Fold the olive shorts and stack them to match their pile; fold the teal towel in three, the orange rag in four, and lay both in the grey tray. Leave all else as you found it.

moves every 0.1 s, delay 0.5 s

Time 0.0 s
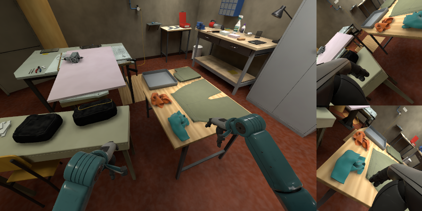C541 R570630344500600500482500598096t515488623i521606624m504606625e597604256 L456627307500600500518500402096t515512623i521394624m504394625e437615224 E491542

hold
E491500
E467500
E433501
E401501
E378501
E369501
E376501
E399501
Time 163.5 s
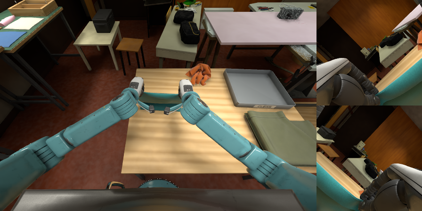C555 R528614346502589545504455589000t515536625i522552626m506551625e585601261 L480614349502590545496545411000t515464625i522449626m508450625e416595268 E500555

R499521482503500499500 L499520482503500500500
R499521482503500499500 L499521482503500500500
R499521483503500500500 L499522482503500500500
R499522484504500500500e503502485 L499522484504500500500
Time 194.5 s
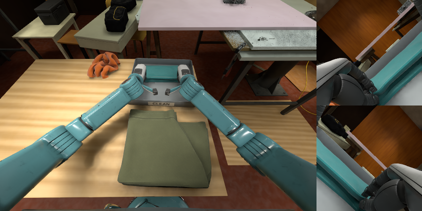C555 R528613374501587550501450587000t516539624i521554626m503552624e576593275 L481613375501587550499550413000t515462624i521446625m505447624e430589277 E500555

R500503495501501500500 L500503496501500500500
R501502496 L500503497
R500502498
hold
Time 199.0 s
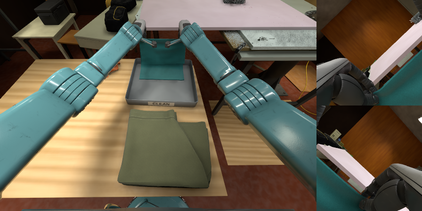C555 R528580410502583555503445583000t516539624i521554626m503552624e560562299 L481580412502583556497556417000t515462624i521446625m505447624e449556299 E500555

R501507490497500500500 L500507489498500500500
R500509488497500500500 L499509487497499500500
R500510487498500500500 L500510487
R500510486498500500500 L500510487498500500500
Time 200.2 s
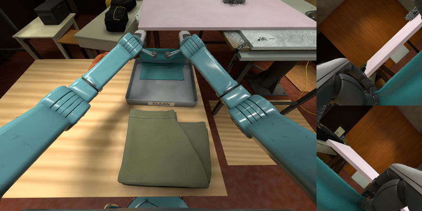C555 R528588399502586551502449586000t516539624i521554626m503552624e567574293 L481588400502586551498551414000t515462624i521446625m505447624e439569294 E500555

R500510487 L499511486
R500511487 L499511486
R500511486501500500500 L500510486
R500510486 L500510486501499501500
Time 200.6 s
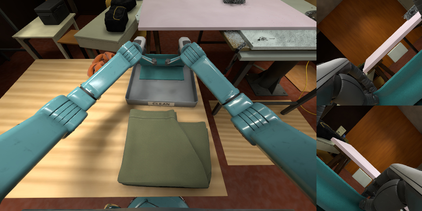C555 R528592393502586550502450586000t516539624i521554626m503552624e570578290 L481592394502586551498551414000t515462624i521446625m505447624e436574291 E500555

R500510487 L500511486
R500511487 L500511487501500500500
R500511487501499500500 L499511487
R500512487 L499512488
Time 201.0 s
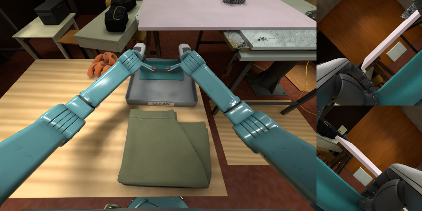C555 R528597387502586551502449586000t516539624i521554626m503552624e572583286 L481597388502586550498550414000t515462624i521446625m505447624e434579287 E500555

R500513488501500500500 L500512488501500500500e494508492
R500513489 L500514488
R500514489501500500500 L500513489501500500500
R500514490501500500500e505506491 L500514491501500500500
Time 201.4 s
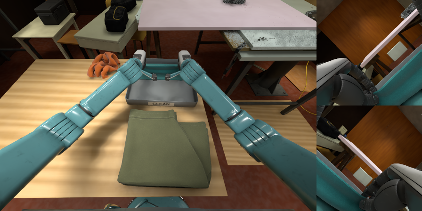C555 R528601382501586551502448586000t516539624i521554626m503552624e574588281 L481601383501586551498551414000t515462624i521446625m505447624e432584283 E500555

R500513492501500500500 L500513493502500500500
R500511494501500500500 L500512494
R500509496501500500500 L500509495501500500500
R500506498501500500500 L500506497
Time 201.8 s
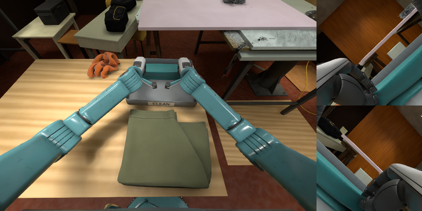C555 R529607376501585553502447585000t516539624i521554626m503552624e576592276 L481607377501585553498553415000t515462624i521446625m505447624e430587279 E500555

R500503499
R500501500
hold
hold
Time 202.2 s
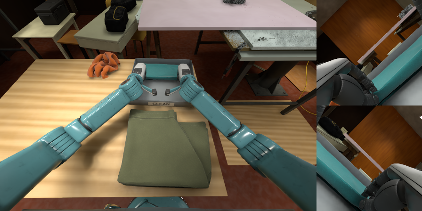C555 R529611374501584554502446584000t516539624i521554626m503552624e577594274 L481611375501584554498554416000t515462624i521446625m505447624e429590275 E500555

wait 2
Rt502525488i498482491m502496497 Lt503475488i499516492m500504497
Rt500505497i500500498m501508500 L500501500t501495497i500499498m499493500
Rt499486500i499516499m501513500 Lt500514500i500484500m499486500
Rt498481500i496518500m500518500 Lt500518500i500482500m499485501
Rt499479501i497518499m500516501 Lt500520501i500482500m500485501
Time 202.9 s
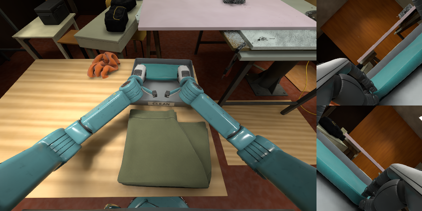C555 R528612374501584554502446584000t516539624i521554626m503552624e577594273 L481612375501584554498554416000t515462624i521446625m505447624e429591275 E500555

Rt499490500i498508500m500509501 Lt500509500i500493500m500492501
R500501500t500498500m500502501 Lt500502500i500499500m500497500
Ri500499500
Ri500499500m500499500
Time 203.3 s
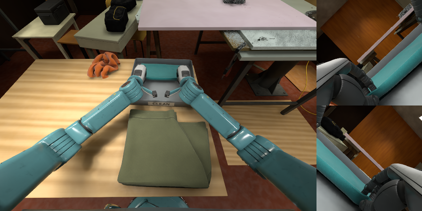C555 R529612374501584554502446584020t516530624i523565625m504564624e577594273 L481612375501584554498554416022t515471624i521434625m504435624e429591275 E500555

R500500500
hold
hold
Lt500501501
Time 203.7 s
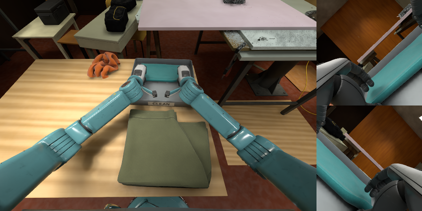C555 R529612374501584554502446584037t515521624i521573625m504573626e577594273 L481612375501584554498554416036t515478624i521427625m504427625e429591275 E500555

hold
hold
L499501501t500502500
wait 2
R500500498 L500501498
R500500494 L500500494
R500499490 L500499490
R500498488 L500498488
R500497488 L501497488
R500496488499500500500 L500496488499500500500t500500501
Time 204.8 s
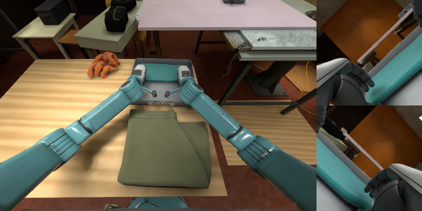C555 R529612374501584554502446584037t515521624i521573625m504572625e577594273 L481612375501584554498554416036t515478624i521428625m504427625e429591275 E500555

R500494489 L500494489t500499500
R500493490498500500500 L500492490499500500500
R500492491 L500491491498500500500e495498501
R500491492498500500500 L500491493e495497502
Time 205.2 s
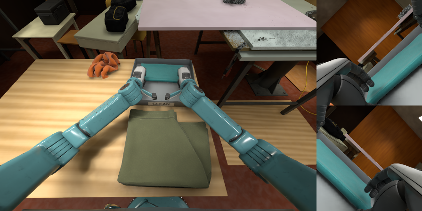C555 R529611368501584554502446584037t515521624i521573625m504572625e579596270 L481611369501584554498554416038t515480625i521428625m504427625e427593272 E500555

R500492495 L500493495
R500494497 L500494496499500500500
R500496498 L500496498
hold
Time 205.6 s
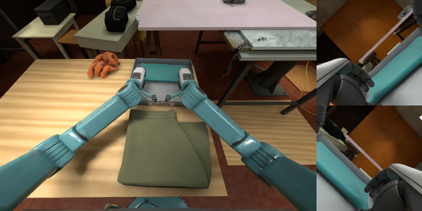C555 R529609364501585553502447585037t515521624i521573625m504572625e580596269 L481609365501585553498553415036t515479625i521428625m504427625e425593271 E500555

hold
hold
hold
hold
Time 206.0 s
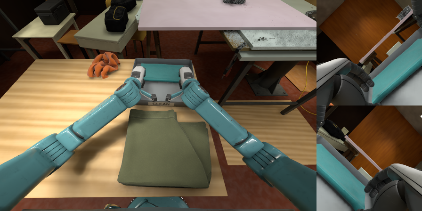C555 R529606363501586552502448586037t515521624i521573625m504572625e581596269 L481606364501586551498551414036t515479625i521428625m504427625e425592272 E500555

hold
R499500500
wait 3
R501491499498497500500t500496500i500504500m500505500 L498491499498503500500t500505500i500496500m500496500
R502481498495494500500 L496482497496506501500
R503473497493492500500e516483515 L494474497493508501500t500504500
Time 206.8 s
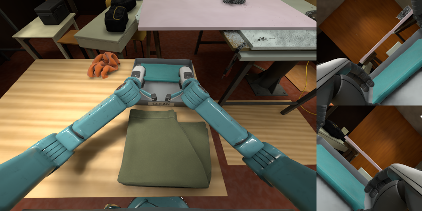C555 R529606363501586552502448586037t515521624i521573625m504572625e581596269 L481606364501586551498551414036t515479625i521428625m504427625e425592272 E500555

R503472497492489499500m500501500 L493472497491510501500
R502473498491488499500 L493472497491511501500
R501476499491488498500 L494475497492511502500
R501478499491487498500 L494477497492511503500
R501479500491487498500 L494480498491511503500
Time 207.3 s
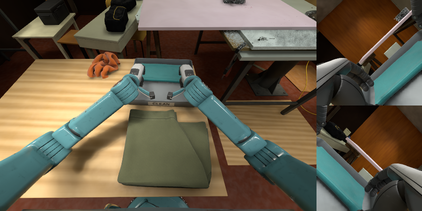C555 R529601362498588548497452588043t515518624i521576625m504577625e584592272 L481601363503588548493548413044t515483625i521424625m504424625e421588274 E500555

R501481500491487498500 L494482498491510503500e490477513
R500484500492488498500 L494484499492510502500
R500488500493489498500 L496487499493509502500
R500491501494490498500 L496491500493508502500
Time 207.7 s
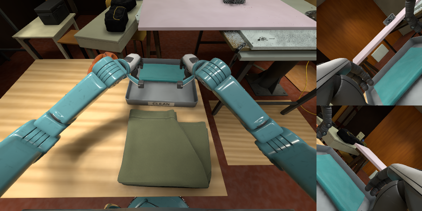C555 R529589360493594534478465591045t515517624i521577625m504577625e590584280 L478589361508594534476535410045t515483625i521424625m504423625e414580280 E500555

R500494501495492498500 L497495500494506502500
R500497500496494499500 L498497500496505501500
R500499500 L499499500
hold
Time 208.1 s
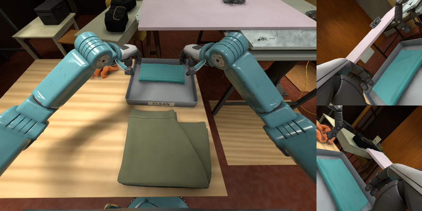C555 R530583360491597523463475589045t515517624i521577625m504577625e591576285 L476583360509597523463525410045t515483625i521424625m504423625e411571284 E500555

hold
B500501500
B500506500
B500515500
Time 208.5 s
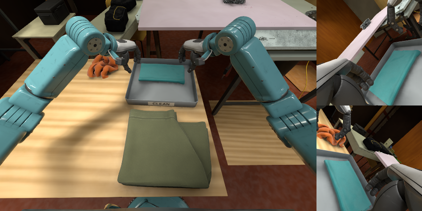C555 R530581360492598516453482586045t515517624i521577625m504577625e591572288 L475581359508598515455517412045t515483625i521424625m504423625e411568286 E500555

B501526500
B501537500
B501546499
B501554499
B501559500
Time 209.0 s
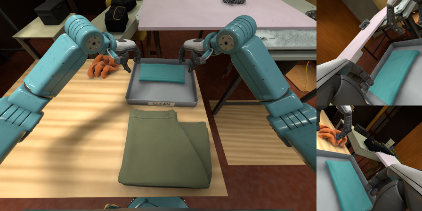C555 R529581360491598516453482586045t515517624i521577625m504577625e590572288 L474581359508598515455517412045t515483625i521424625m504423625e409568286 E500555

B501563500
B501566499
B502567499
B502565499
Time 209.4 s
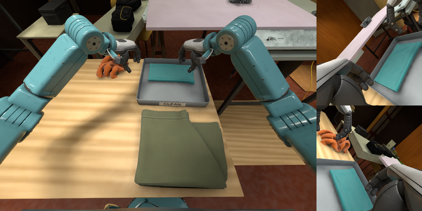C555 R529581360491598516453482586045t515517624i521577625m504577625e588572288 L474581359508598515455517412045t515483625i521424625m504423625e407568286 E500555

B501561500
B501556500
B501550499
B501543499
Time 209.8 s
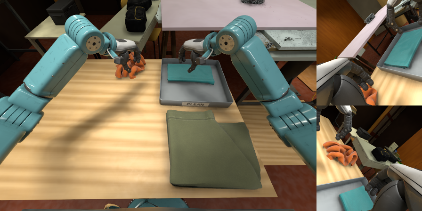C555 R530581360492598516453482586045t515517624i521577625m504577625e587572288 L474581359508598515455517412045t515483625i521424625m504423625e407568286 E500555

B501533500
B500523500
B500512500
hold
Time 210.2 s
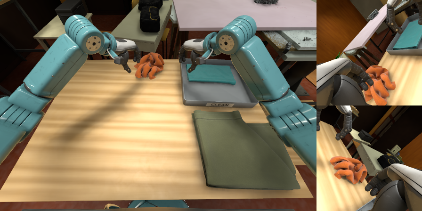C555 R530581360492598516453482586045t515517624i521577625m504577625e592572288 L475581359508598515455518412045t515483625i521424625m504423625e411568286 E500555

hold
hold
hold
hold
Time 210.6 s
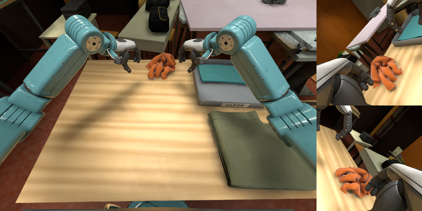C555 R530581360492598516453482586045t515517624i521577625m504577625e591572288 L475581359508598515455518412045t515483625i521424625m504423625e411568286 E500555

R500499500 L500502500
Re500503503 L500506500e504511500
Re501506506 L500511501e506520502
R500500500e501510509 L500516501499500500500e505525503
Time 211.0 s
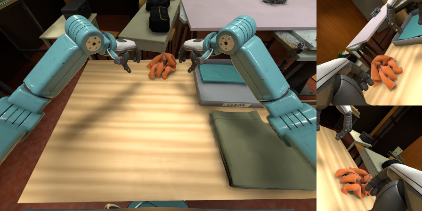C555 R530581360492598516453482586045t515517624i521577625m504577625e591572288 L474581359508598515455517412045t515483625i521424625m504423625e411568286 E500555

Re500511511 L500517501e504526504
Re500512512 L500517500e503526504
R500499500e500511512 L500516500e503525504
R500500500e500509510 L501514499e503523504
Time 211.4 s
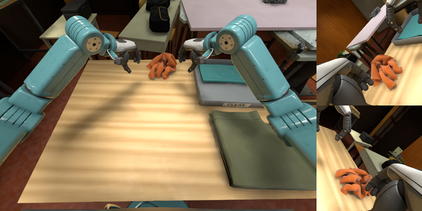C555 R530579359492598516453482586045t515517624i521577625m504577625e591572288 L474582359508598515455517412045t515483625i521424625m504423625e412571286 E500555

Re500507508 L501510499e503518503
R500501500 L500505499e503512501
R500500501 L500501500501500500500e503506500
hold
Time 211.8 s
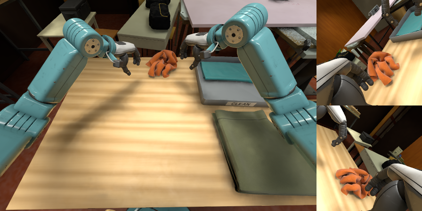C555 R530572355492598516453482586045t515517624i521577625m504577625e591570289 L474581355508599515455517412045t515483625i521424625m504423625e414574283 E500555

L500500500
hold
hold
L501501507501503499500t500504500i500495500m500495500
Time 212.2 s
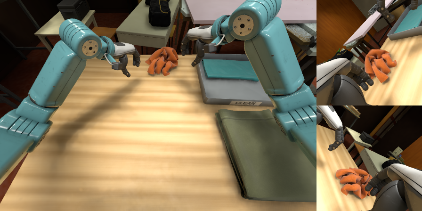C555 R530567353492598516453482586045t515517624i521577625m504577625e591567289 L475580352508599515455517412045t515483625i521424625m504423625e415575281 E500555

L503502514504506497500t500510500i500490500m500490500
L505504521506509495500
L506506525507511493500
L507507526508513493500
L507508525509513493500
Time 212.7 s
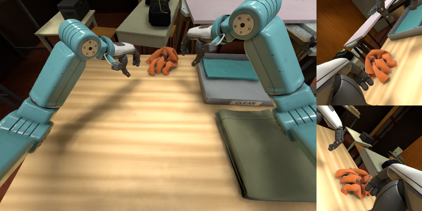C555 R530567353492598516453482586045t515517624i521577625m504577625e591567289 L475580353508598516455518413045t515483625i521423625m504423625e415575282 E500555

L507509524509512493500
L507510523508512493500
L508510521508512493500
L507511519508512493500
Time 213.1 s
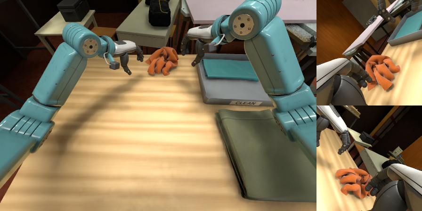C555 R530568353492598516453482586045t515517624i521577625m504577625e591567289 L477582362519596522445529422064t515493625i521414625m504414625e416576282 E500555

L508512518508512492500
L509513517507512491500
L510514513506511492500
L510513510505510494500
